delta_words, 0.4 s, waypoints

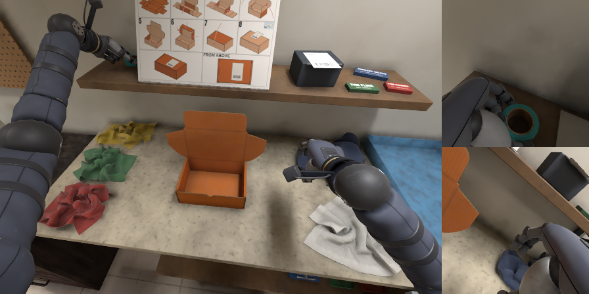R 232 409 338, 4 94 34, 13 -34 93, 62, tips 15 8 124, 24 85 125, 7 85 125, -10 41 66, -21 39 59. L -322 262 716, 58 72 38, 54 0 -84, 34, tips 15 -12 125, 16 -78 125, 7 -44 69, -10 -40 61, -21 -40 55. Base. Head 8 45. Camera 1464, 0 71 71, 100 0 0

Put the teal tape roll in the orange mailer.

R right 0 open 1t500500500i500500500m500500500r500500500l500500500 L up 26 tipaway 0 close 15t501487499i501512498m500500496r500499496l500500497 B500500500 E500499
